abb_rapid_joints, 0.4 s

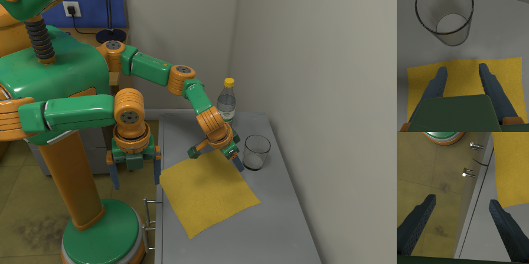R joints 118 2 -108 56 -56 95 -93, 402 -26 174, -5 -1 -100, 60 80 -3, 80. L joints 82 25 -75 60 51 -102 98, 496 260 76, 16 43 -89, 94 -35 0, 47. Torso joints 726. Camera 761 -264 738, -45 57 -69, 76 65 5
T_ROB_R: MoveAbsJ [117.9,2.1,-107.6,56.0,-56.2,95.0,-92.8], vmax, fine, tool0;
T_ROB_R: g_MoveTo 80.0;
T_ROB_L: MoveAbsJ [82.5,24.8,-75.3,59.8,51.1,-101.6,98.4], vmax, fine, tool0;
T_ROB_L: g_MoveTo 47.0;
Set_torso [726.0];

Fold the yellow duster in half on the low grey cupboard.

T_ROB_R: MoveAbsJ [98.4,6.5,-91.3,67.1,-78.3,83.4,-48.3], vmax, fine, tool0;
T_ROB_L: MoveAbsJ [82.7,24.8,-75.2,59.8,51.2,-101.8,98.3], vmax, fine, tool0;
Set_torso [724.3];
